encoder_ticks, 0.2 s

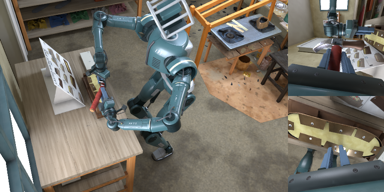R joints 98 25 -102 101 -84 81 45, 434 -60 111, 1 -1 -100, 50 -86 1, 18. L joints 83 56 -101 89 17 63 143, 483 126 250, -3 -99 17, 21 -17 -96, 29. Torso joints 353. Base. Camera 763 1140 1476, -30 -57 -77, -91 40 7
3168,2327,892,3197,1088,2968,2561,18,2997,2683,898,3057,2242,2763,3680,29,353,0,0,2048

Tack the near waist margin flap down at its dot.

3175,2328,898,3198,1096,2976,2560,18,2996,2683,899,3058,2244,2763,3679,0,353,0,0,2048
